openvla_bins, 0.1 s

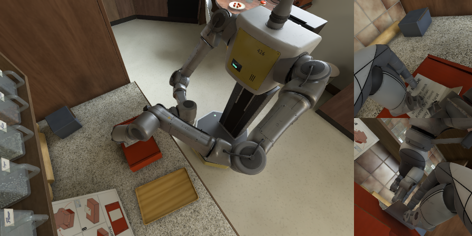R -162 48 716, -81 46 37, -50 -21 -84, 0, tips 16 38 135, 18 58 135, 7 49 68, -11 47 60. L -222 84 716, -3 36 93, 100 3 2, 8, tips 16 -34 134, 17 -68 136, 6 -47 81, -10 -43 71. Base. Camera 1647, 0 -52 -85

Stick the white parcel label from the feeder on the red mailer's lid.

128 128 127 128 128 128 28 128 124 128 128 131 128 128 128 129 128 127 130 128 128 128 128 128 128 26 127 129 129 128 128 128 128 128 128 128 128 128 128 128 128
